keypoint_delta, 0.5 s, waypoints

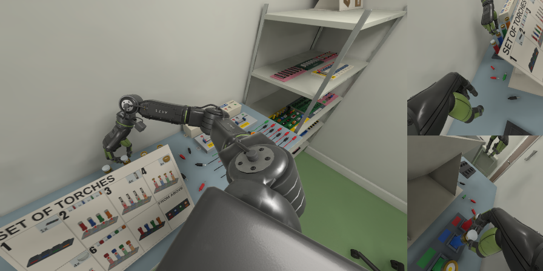R -317 475 365, 1 100 -1, -77 0 -64, 19, tips 16 30 124, 23 65 125, 6 63 124, -10 43 56, -22 42 51. L -557 390 24, 0 100 0, -2 0 -100, 13, tips 15 -27 124, 15 -66 125, 7 -44 74, -10 -40 66, -21 -39 60. Base. Head -59 44. Camera 622, 0 70 72, 100 0 0

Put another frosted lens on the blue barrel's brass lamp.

R501510500489499491511499510t500508498i499494499m500498499r500500500l500500500 L500500500500500505500500496t500500500i499500500m500500500r500500500l500500500 B500500500 E501500
